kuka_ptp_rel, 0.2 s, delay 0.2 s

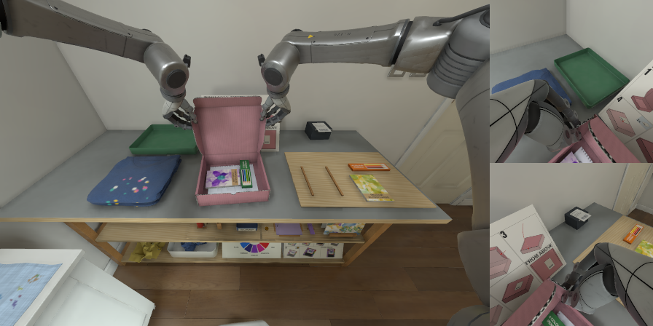R joints 111 54 -96 83 -94 73 -46, 733 -133 270, 36 44 -82, 37 -87 -31, 0, tips 17 41 135, 25 57 136, 6 58 135, -12 55 131. L joints 127 50 -124 85 -78 57 -45, 728 143 270, 38 -44 -82, -34 -89 32, 0, tips 17 -41 135, 25 -57 135, 6 -58 135, -12 -55 131. Torso joints 648. Base. Head -5 39. Camera 142 -7 537, 77 -6 -63, -8 -100 0

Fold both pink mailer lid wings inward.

R: PTP_REL {A1 1.00, A2 0.59, A3 -1.82, A4 8.90, A5 -7.09, A6 -0.98, A7 17.54}
L: PTP_REL {A1 1.06, A2 -0.75, A3 0.25, A4 8.31, A5 -10.84, A6 -0.31, A7 21.19}
L: GRIP(0.0)
SET_torso({t1 1.0})
